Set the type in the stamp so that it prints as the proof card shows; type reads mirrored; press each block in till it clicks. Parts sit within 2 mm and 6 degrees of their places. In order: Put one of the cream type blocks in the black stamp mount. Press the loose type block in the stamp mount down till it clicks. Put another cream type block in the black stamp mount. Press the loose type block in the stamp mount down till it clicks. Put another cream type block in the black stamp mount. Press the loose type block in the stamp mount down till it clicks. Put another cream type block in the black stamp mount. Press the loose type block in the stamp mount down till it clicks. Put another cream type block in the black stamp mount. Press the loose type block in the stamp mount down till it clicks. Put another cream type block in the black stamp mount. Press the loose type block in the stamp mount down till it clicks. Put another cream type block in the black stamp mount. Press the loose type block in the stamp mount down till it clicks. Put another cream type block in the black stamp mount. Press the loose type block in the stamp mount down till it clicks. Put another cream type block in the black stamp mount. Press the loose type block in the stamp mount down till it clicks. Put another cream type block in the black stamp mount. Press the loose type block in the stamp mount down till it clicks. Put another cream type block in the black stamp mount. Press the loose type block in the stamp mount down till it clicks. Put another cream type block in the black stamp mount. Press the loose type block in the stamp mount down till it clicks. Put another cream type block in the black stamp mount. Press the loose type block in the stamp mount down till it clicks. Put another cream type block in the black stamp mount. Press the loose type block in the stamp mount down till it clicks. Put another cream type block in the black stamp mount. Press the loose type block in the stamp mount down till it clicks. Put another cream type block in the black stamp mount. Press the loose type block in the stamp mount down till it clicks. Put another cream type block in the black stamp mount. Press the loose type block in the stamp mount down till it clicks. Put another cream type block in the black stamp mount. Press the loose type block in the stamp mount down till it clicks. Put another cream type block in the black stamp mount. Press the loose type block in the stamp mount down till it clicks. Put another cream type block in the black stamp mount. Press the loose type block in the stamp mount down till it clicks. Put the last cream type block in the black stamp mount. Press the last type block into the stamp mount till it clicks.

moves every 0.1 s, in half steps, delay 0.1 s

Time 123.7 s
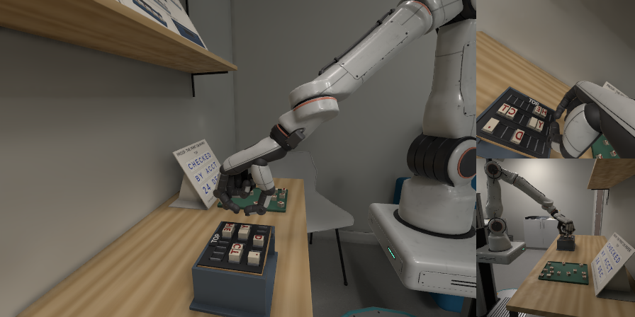C513 R502565386494600502409494541006t524547655i525586656m509562600r486559588l470555581e625450393

R517502626502530499500m500500503r500500503l500500504
R517506626504530499500m500500503r500500503
R517506626504532499500m500500503r500500503
R515508626504532499500m500500503r500499502
R515510626504530501500r500499502
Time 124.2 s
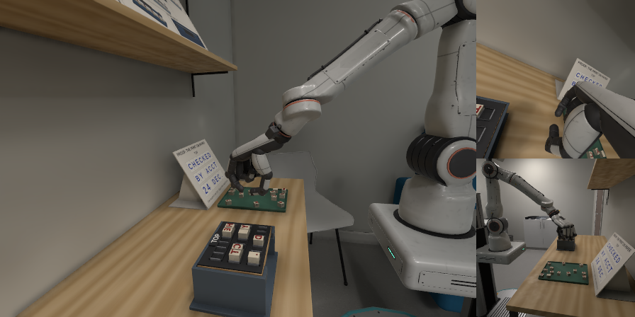C513 R507567420495600503424495565010t524545655i525589657m509562604r486558592l470555585e625450394

R517512626504530501500
R517514626504532501500
R517518626504532499500
R517522624504530499500
R517526624504530499500
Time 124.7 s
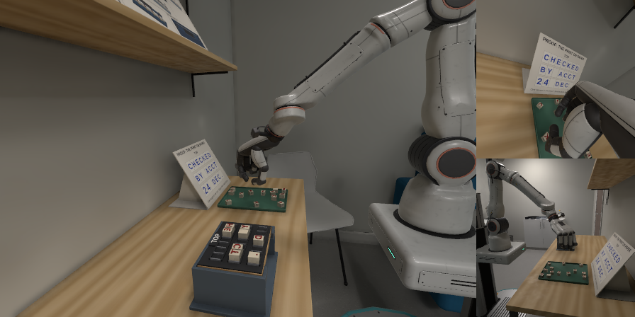C513 R512572454497600504445495583009t524545655i525589657m509562605r486557593l470555585e616451398

R515530618504532501500
R513534600504528501500
R511536580504524501500
R508536552504518499500
R503530528504512499500
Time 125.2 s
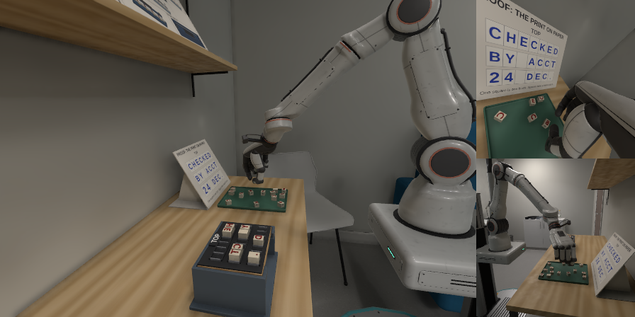C513 R515582479498600504465495594009t524545655i525589657m509562605r486557593l470555585e603455407

R501518510504506501500
R501510504
hold
hold
R499500498
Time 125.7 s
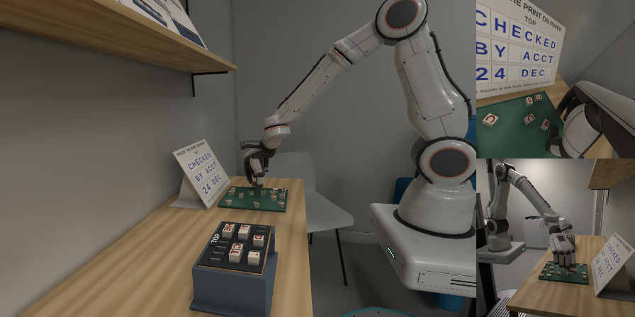C513 R515585480498600506468493594009t524545655i525589657m509562605r486557593l470555585e601456409

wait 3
R502498499
hold
R503498497
hold
hold
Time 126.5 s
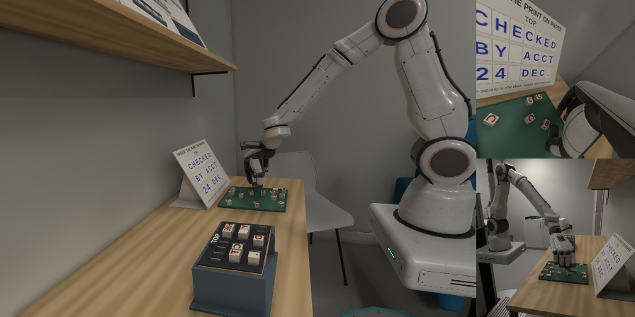C513 R515585480498600506468493594009t524545655i525589657m509562605r486557593l470555585e601456409

hold
R498506499500502500500
R493514496
R493518496500502500500
R495520497500502500500
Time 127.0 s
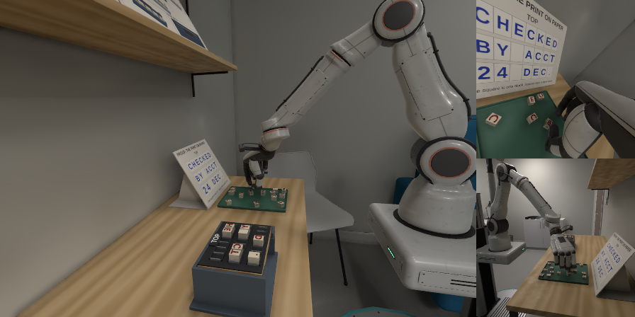C513 R514587479498600506469493595009t524545655i525589657m509562605r486557593l470555585e598457409

R498518499
R501516498
R502510499
R502506499
hold
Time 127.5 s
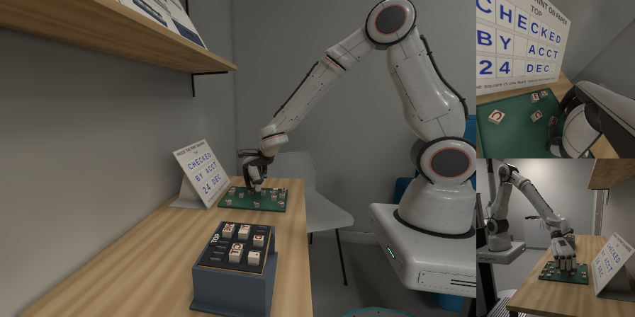C513 R513591479498600506470493595009t524545655i525589657m509562605r486557593l470555585e595458411

hold
hold
Rt500503500i500497500
Rt500505500i501494500
hold
Rt500503500i501494500
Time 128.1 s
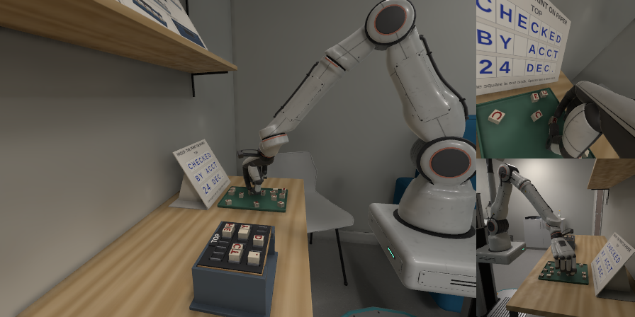C513 R513592479498600506470493595004t524548655i525585657m509562605r486557593l470555585e595458411

Rt500499499i500498498
Rt501502498i501496497m500500498r500500498l500501498
Rm500500496r500500496l501500496
Rt500505499i500496499m500500495r500500496l501500496
Ri500496499m500500495r500500496l501501496
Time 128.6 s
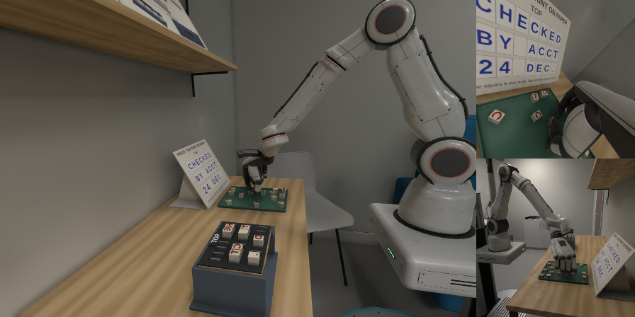C513 R513591479498600506470493595004t524548654i526583656m509562601r486557590l470556581e595458411

Rt501506498i501495498m500500496r499500496l500501497
Rt501507497i501494497m500500496r499501496l500501497
Ri501493497m500500496r500501496l500501497
R502492499t501508497m500500496r500501497l501501497
R501482498i501492497m500500496r500501497l500501497
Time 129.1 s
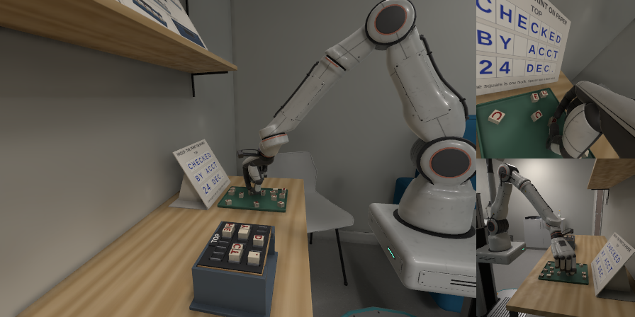C513 R513591479498600506470493595004t524548655i525583657m509562594r486558583l470558576e596458410

R500464492500498500500
R499446480500496500500t501508496m500501497r499502498l500501498
R497432451500490500500
R494428425500482500500m500501498r500502498
R493434405500474500500
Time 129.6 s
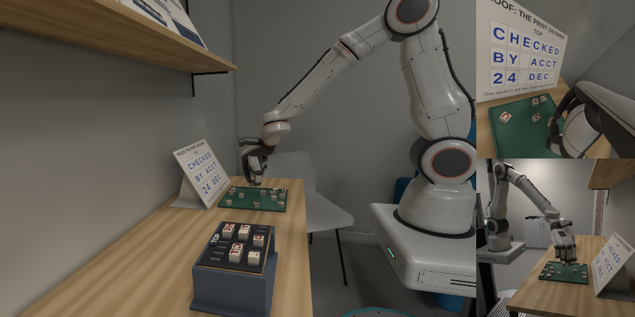C513 R512577469497600507463492592004t524548655i525583657m509563589r486560580l469559573e607453403

R492446392498468499500
R492458386498464499500
R491466382498464499500
R491474380498464499500
R491480380496464499500
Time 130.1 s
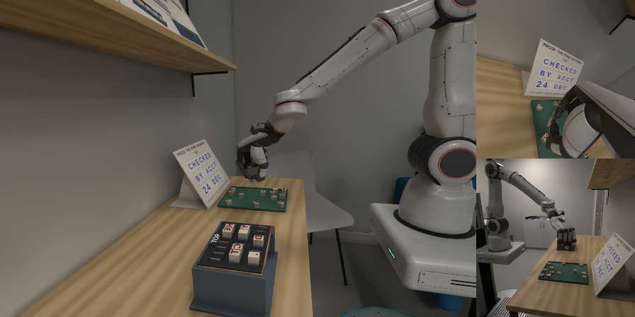C513 R510565439496600507436492576004t524548655i525583657m509564589r486561580l469559573e624450395

R492484378496464499500
R490486378496464499500
R490492378496464499500
R490496378496464499500
R489498376496464499500
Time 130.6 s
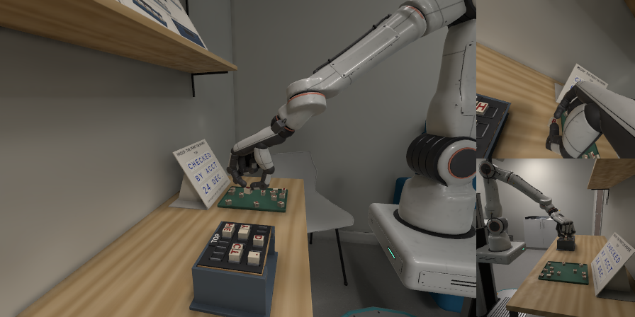C513 R507562406494600505415492551004t524548655i525583657m509564589r486561580l469559573e631450394

R490502378496464499500
R492506394496468499500
R495508412496474499500
R495508437496480499500
R497510457496486499500
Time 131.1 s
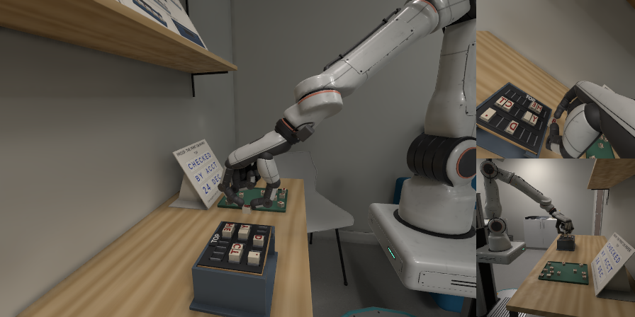C513 R504563380494600504404493528004t524548655i525583657m509564589r486561580l469559573e628450394

R498510478496492501500
R500506492
hold
R502500499
hold
hold
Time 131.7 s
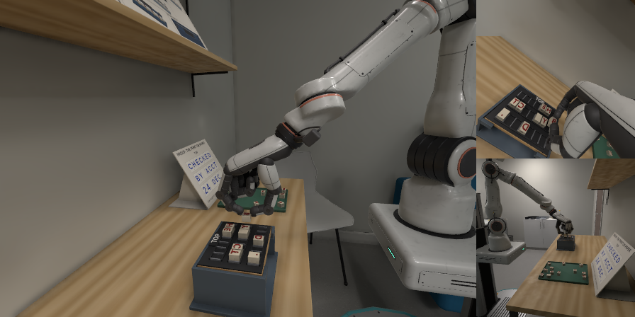C513 R504565376493600502403493524004t524548655i525583657m509564589r486561580l469559573e627450393

hold
hold
R501500504
hold
hold
R501498502
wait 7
R501504504496500501500
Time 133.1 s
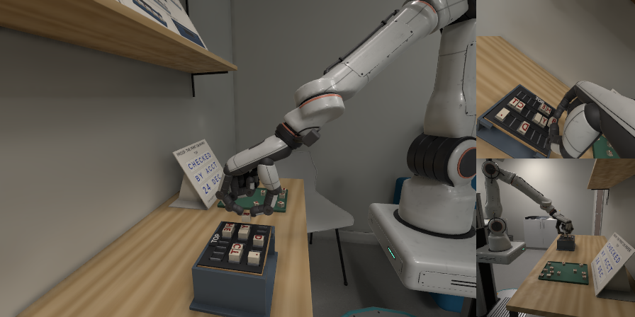C513 R504565377494600502403493524004t524548655i525583657m509564589r486561580l469559573e627450393

R503510505492500502500
R503514505
R502514501
R501512502
R501510502
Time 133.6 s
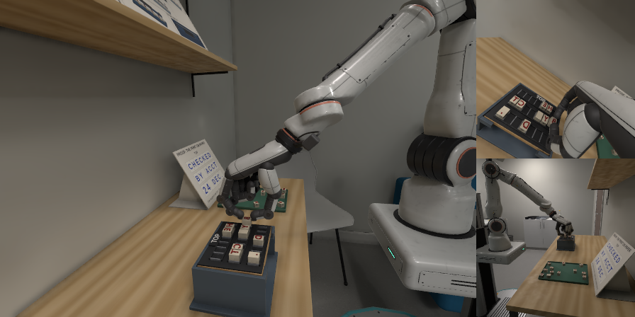C513 R504568377493600498403493524004t524548655i525583657m509564589r486561580l469559573e626450393

hold
hold
hold
R502500499
R502502499
R502504499
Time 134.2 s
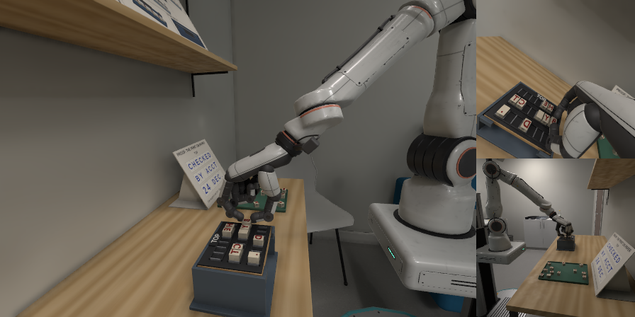C513 R504569377493600499403493525004t524548655i525583657m509564589r486561580l469559573e625450393

R501506502
R501506502
R502504501
hold
hold
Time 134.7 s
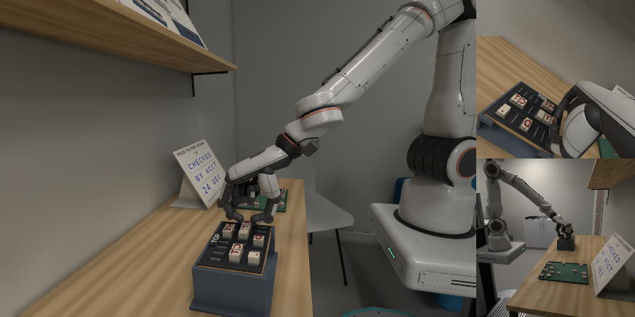C513 R504570377492600498403493524004t524548655i525583657m509564589r486561580l469559573e625450393

R501502502t500506497i501494497
R501500502t500502499i500498499
R502498501t500499500i500501500
R502496501t500499500i500502500
R499490498504500499500t500498500i500503500
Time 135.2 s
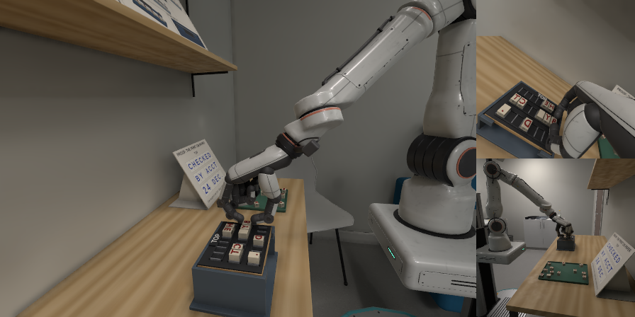C513 R504570377493600499403493525005t524547655i525584657m509564589r486561580l469559573e625450393

R499484496506500498500t500504500i500496500m499498517r500496514l501496512
R501486498t500506500
R502494499502500499500i501494500
Rt500504500i501494499m500501503
R501500502t500503500i501494499
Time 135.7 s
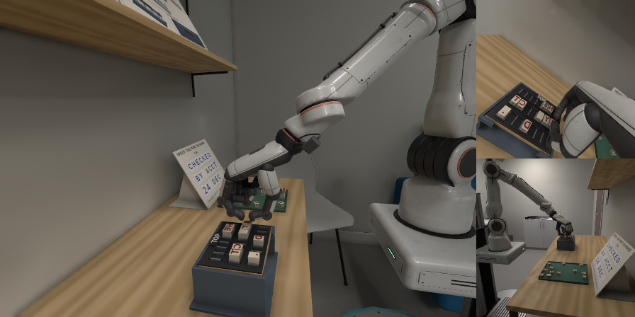C513 R504568377493600502403493524000t524553655i526579657m509561605r486557594l470555585e625450393

R501502502t500503500i500495500
R502504501t500504500i500497500
R502504501t500504500
R502506501t500501500
R502512501t500501498i500496498m500500498r500501499l500501499
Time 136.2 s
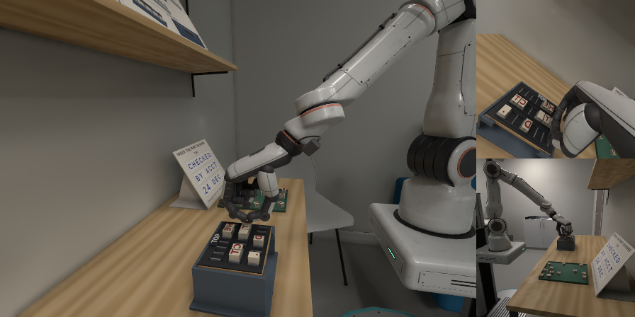C513 R504569377493600502403493524000t524557655i526575657m509561605r486557594l470555585e625450393

R502518501m500500496r500501496l501501497
R502522501499500498500t501504498i501495498m500500495r500500496l501501496
R502524501t501507498i501493498m500500495r500500496l501501496
R504524501m500500495r500500496l501501496
Ri501494498m500500496r500500496l501501497
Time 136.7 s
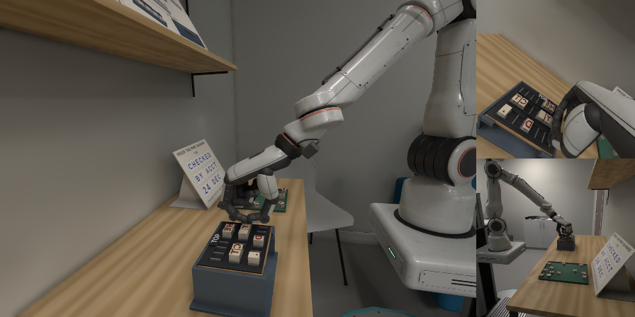C513 R503570376493600501403493524000t524556653i527573655m509562598r486557588l470557579e623450393

Rm500500496r500501496l500501497
Rm500500496r500501496l500501497
R505520503m500500496r499501496l500501497
R505510503m500501496r499501496l500501497
R505498503
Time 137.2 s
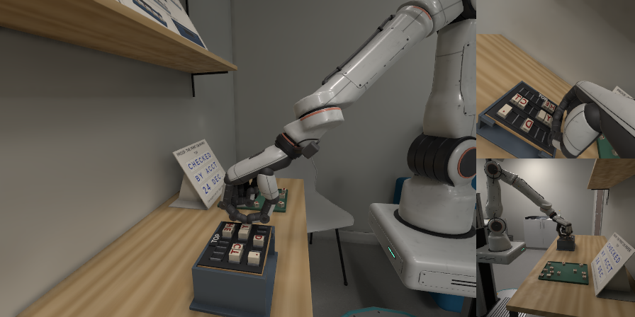C513 R504570376493600501403493524000t524557653i527573655m509562591r486559581l469559574e624450393

R504492507m500502498r500502498l500501498
R506488513
R513482532499500498500m500501499r500502499
R521482554498500494500
R531484583497502490500t501502498i501499498m500500503r500499502l501499502
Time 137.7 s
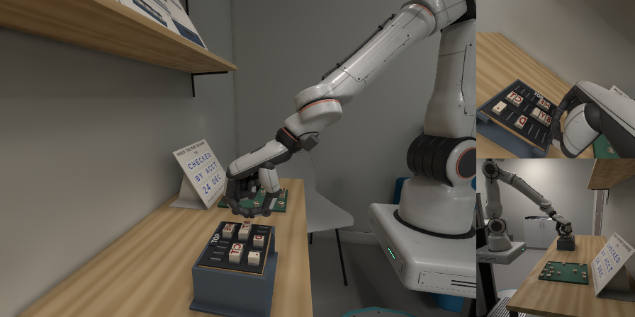C513 R507567383496600501403496524000t524557654i527573656m509564589r486561579l469560572e629450394

R538490604499502490500t500494501i499508500m500499505r500498505l501497507
R543494615499502490500t500488502i498514500m499498513r500497511l502496508
R547498622499504490500t500489501i498513501m499499507r500498507l501498508
R548504626500504492500m500500503l500499505
R548508626500504494500m500500503r500500503
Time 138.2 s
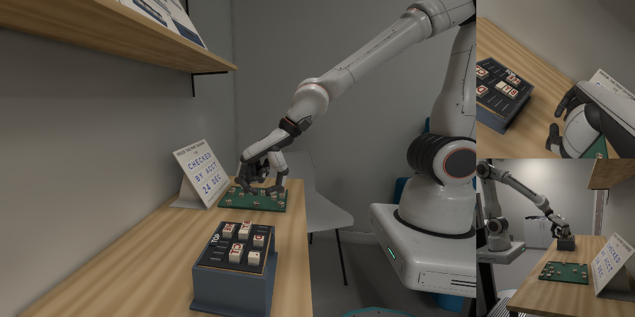C513 R519566413505600497404505526009t524545655i525588656m509562600r486557590l470556583e637451392

R550512625503504495500m500500503l500500502
R552514625m500500503r500500503
R554520624503504497500m500500503r500500502
R554524622504504499500
R553532620m500500502
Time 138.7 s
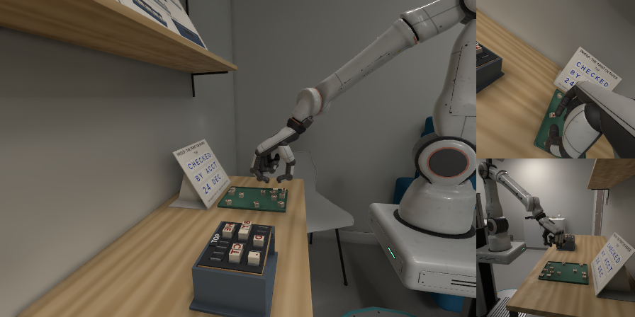C513 R532570445505600496404506529009t524545654i525589657m509562605r486557593l470556585e632450391

R552538616506504500500
R545544600505504503500
R537546577505502505500
R528544548506502507500
R517538526506502509500
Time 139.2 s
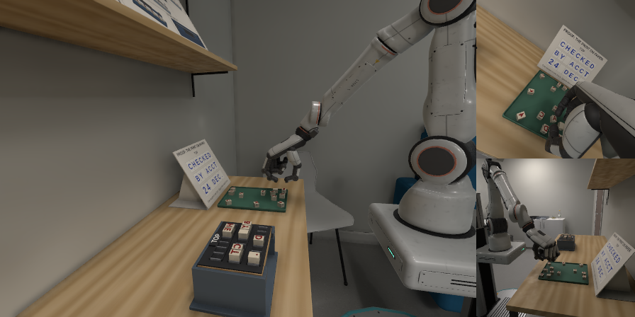C513 R542581469500600498405500531009t524545654i525589657m509562605r486557593l470556585e622451401

R510526508506502509500
R504514501506500507500
R502506499503500505500
hold
hold
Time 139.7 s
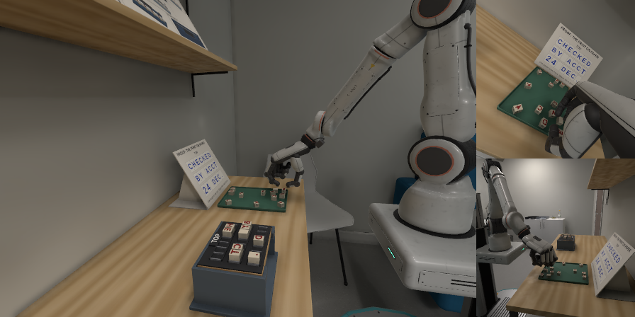C513 R543585471493600502405493531009t524545654i525589657m509562605r486557593l470556585e621451404

hold
hold
R501500498
R501500496
hold
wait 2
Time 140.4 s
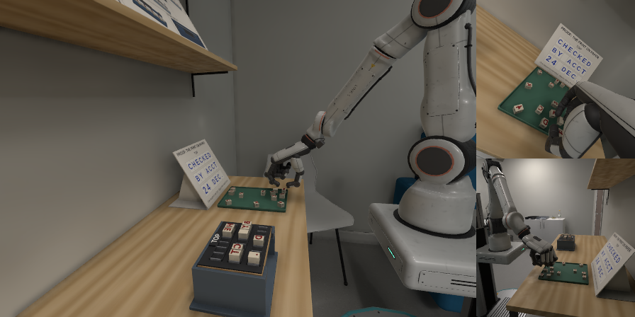C513 R543585471493600502405493531009t524545654i525589657m509562605r486557593l470556585e622451403

R495508491
R493514483500498500500
R495520483
R496520486
R498518492
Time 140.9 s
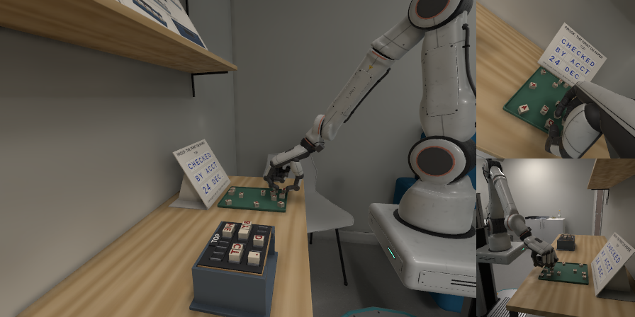C513 R542589467493600502405493531009t524545654i525589657m509562605r486557593l470556585e620451405

R499516498
R502512499
R502506499
hold
R500500500
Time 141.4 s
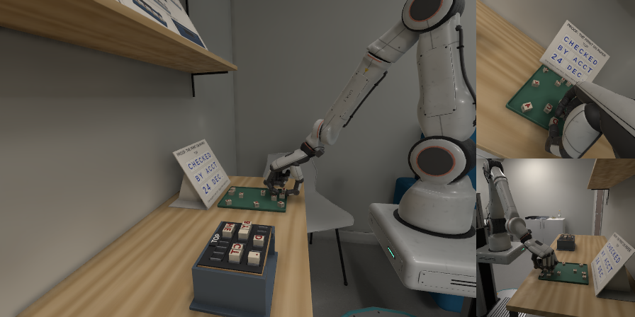C513 R542592467493600502405493531009t524545654i525589657m509562605r486557593l470556585e618452407

Rt500503500i500497500
Rt500505500i500495500
Ri500495500
Rt500503500i501495500
Rt500498500i500499500
Rt500501499i500497498m500500499r500500499l501500499
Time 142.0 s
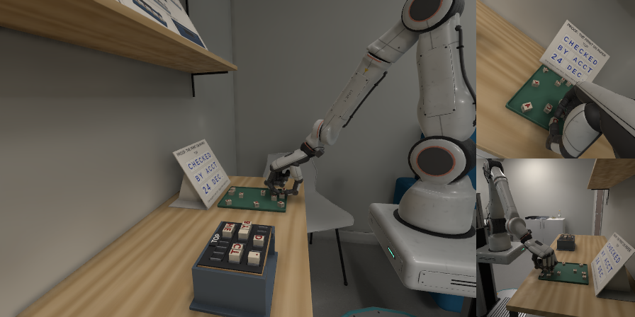C513 R541592467493600502405493531003t524549655i525584657m509562605r486557593l470556585e618452407

Rt500502498m500500496r500500496l501501497
Rt501504498i501496498m500499495l501500496
Rm500500495r500500496l500500496
Rt501505498i501495498m500500495r500501496l500500497
Rt500505498m500500496r500501496l500501497
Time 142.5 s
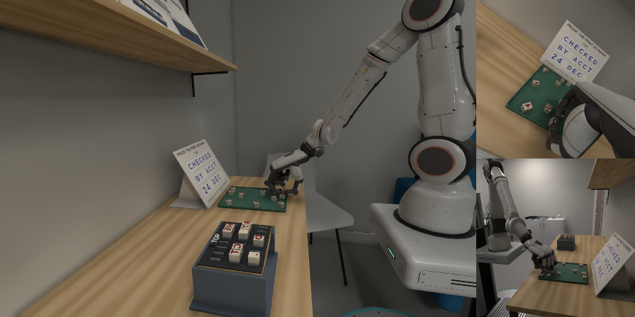C513 R541592467493600502405493531003t525548654i526584656m509562599r486557588l470556580e618452407

Rt500506498i501494498m500500496r499501496l501501497
R499492498m500501496r499501496l501501497
R501482496501500498500t501507497i501493497m500501496l500501497
R499462488501500496500t501508497i501492496m500501497r500501497l500501497
R494446477498500494500m500501497
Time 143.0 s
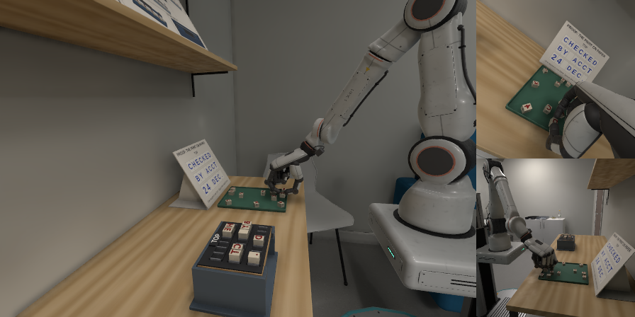C513 R542589467494600502405494531004t524548654i526583657m509563592r486558583l469558575e621451403

R490440455497498495500r500502498l500501498
R487442437496498493500
R484446424498498492500
R478454413498498492500m500501499r499501499
R474460403497498495500
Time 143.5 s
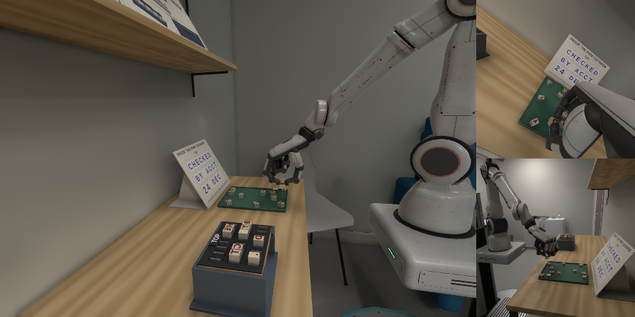C513 R539574451501600501405501530004t524548655i525583657m509564590r486560580l469559573e635451388

R471466400495498495500
R470472396495496495500
R465476391495496495500
R459478385
R453480378495498497500
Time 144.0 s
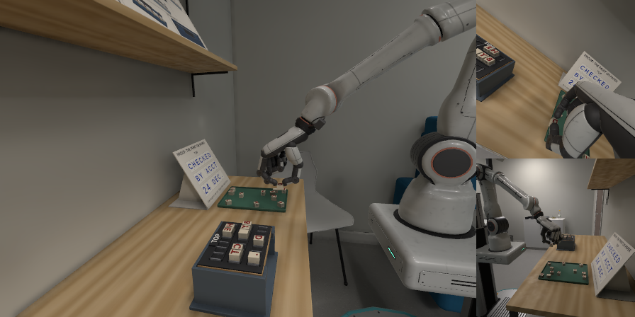C513 R531567423506600499404506529005t524548655i525583657m509564589r485561580l469559572e646452388

R448484377496496499500
R444488376496496499500
R440492377
R436494378496496501500
R432498379497496503500
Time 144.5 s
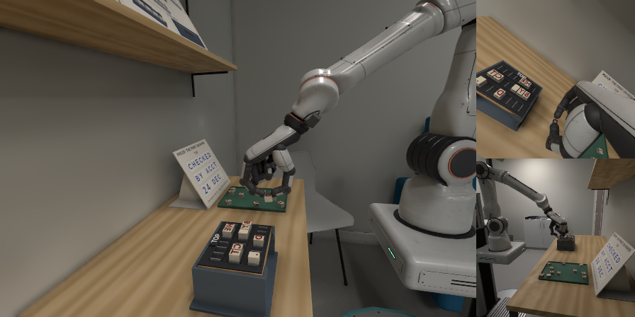C513 R516563392507600500404507527005t524548655i525583657m509564589r485561580l469559572e634451394

R428500379497496505500
R425502382498496507500
R427504391498498507500
R436508408498498509500
R453510432499498511500
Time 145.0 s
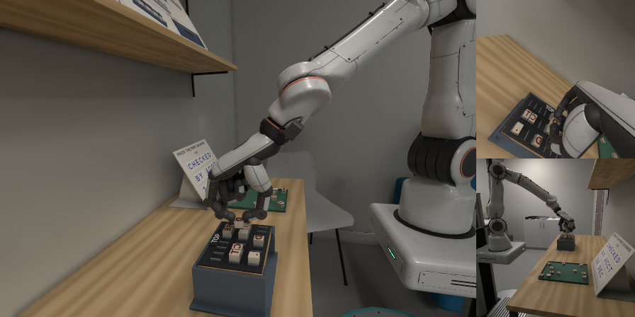C513 R496563361503600501403503525005t524548655i525583657m509564589r485561580l469559572e612452387

R467508453499498511500
R480506472499498511500
R492506488499500511500
hold
R502500499499500504500
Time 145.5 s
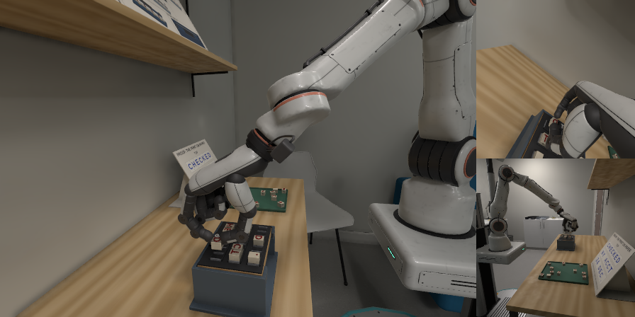C513 R488565351495600502403495524005t524548655i525583657m509564589r485561580l469559572e607453384

R501498502
hold
hold
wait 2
R503498505
hold
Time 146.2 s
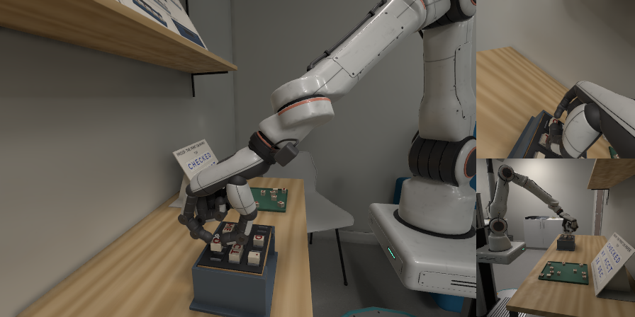C513 R488565351494600501403493524005t524548655i525583657m509564589r485561580l469559572e608453384

hold
hold
hold
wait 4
R499502502496502499500
R497508503493504496500
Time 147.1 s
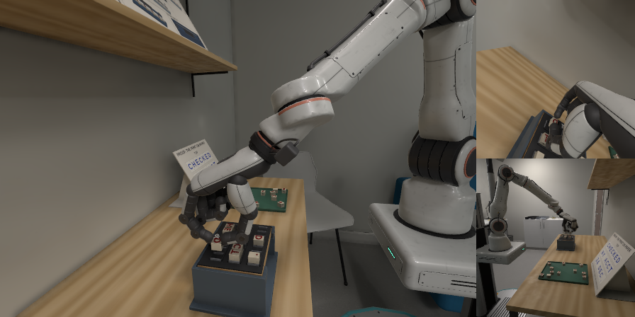C513 R488566352494600500403494525005t524548655i525583657m509564589r485561580l469559572e608453384

R499510502
R501510502
R502508501498500501500
R502506501
R502502501
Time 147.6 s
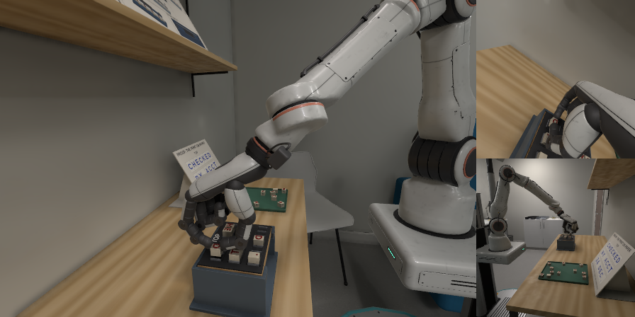C513 R488569352496600498404497526005t524548655i525583657m509564589r485561580l469559572e606454384

hold
hold
R501500502
R501502502
R501504502
R502504501
